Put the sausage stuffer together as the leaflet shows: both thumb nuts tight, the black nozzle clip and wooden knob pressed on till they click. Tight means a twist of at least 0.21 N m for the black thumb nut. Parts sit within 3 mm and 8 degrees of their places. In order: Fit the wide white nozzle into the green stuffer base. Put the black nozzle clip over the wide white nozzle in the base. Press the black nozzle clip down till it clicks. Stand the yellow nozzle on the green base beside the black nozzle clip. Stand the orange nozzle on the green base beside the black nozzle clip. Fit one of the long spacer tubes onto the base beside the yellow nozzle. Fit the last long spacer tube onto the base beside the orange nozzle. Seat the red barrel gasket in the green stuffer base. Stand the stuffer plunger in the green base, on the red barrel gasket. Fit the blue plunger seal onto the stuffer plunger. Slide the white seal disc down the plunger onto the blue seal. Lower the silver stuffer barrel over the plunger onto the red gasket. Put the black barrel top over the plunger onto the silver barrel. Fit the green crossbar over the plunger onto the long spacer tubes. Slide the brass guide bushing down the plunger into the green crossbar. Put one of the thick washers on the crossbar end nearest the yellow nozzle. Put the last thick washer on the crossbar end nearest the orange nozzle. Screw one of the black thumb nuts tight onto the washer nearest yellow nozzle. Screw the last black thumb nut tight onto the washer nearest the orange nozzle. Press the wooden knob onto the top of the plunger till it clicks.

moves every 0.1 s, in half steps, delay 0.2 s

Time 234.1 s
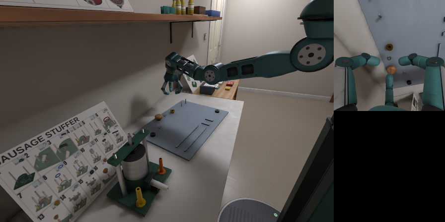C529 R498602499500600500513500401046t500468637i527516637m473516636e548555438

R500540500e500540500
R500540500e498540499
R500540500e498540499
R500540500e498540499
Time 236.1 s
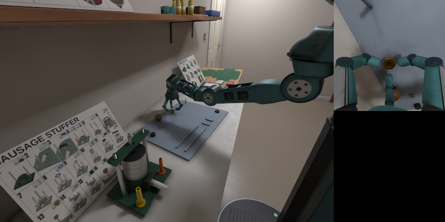C529 R498633500500600500512500401043t500469636i525515636m474515636e549580437

R500508500
hold
hold
hold
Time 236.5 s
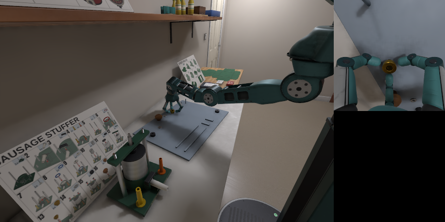C529 R498635500500600500512500401043t500470636i526515636m474515636e549580437

Rt500503500i498499500m502499500
Rt500505500i496497500m504498500
hold
Rt500504500i496497500m504498500
Rt500503500i496497500m504498500
Ri496497500m504498500
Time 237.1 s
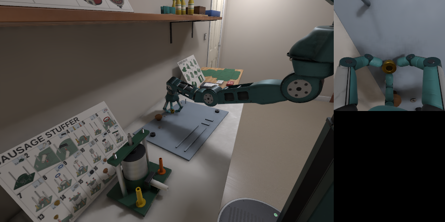C529 R499635500500600500512500401034t500475636i522513637m478513636e549580437

Rt500503500i496497500m504498500
Rt500503500i499500500m499500500
Rt500500499i498499498m502499498
Rt500502498i495497497m505497497
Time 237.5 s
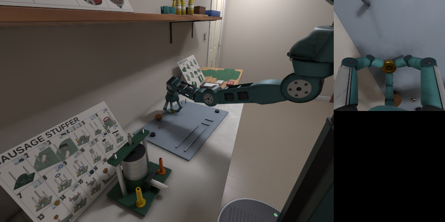C529 R499635500500600500512500401028t500478637i519511637m480511637e549580437

Rt500502497i493496496m507496496
Rt500502498i495497497m505497497
Rt500502499m504498498
hold
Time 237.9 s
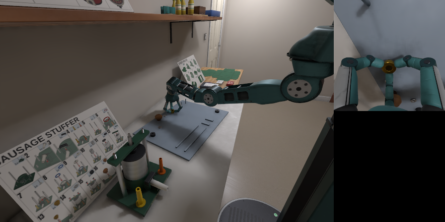C529 R499635500500600500512500401027t500477635i518510636m481511636e549580437

hold
R500478500499500502500i496498498
R499456497498502503500
R498452492494510513500
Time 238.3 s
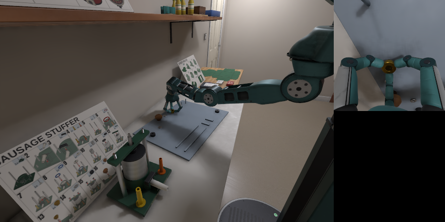C529 R499634499500600500512500401027t500477636i518510636m481511636e549580437

R497462482491518522500
R496472472487524528500t500503498i495497497m505497497
R493474465486524529500i494496496m506496497
R491478461485524528500t500504498
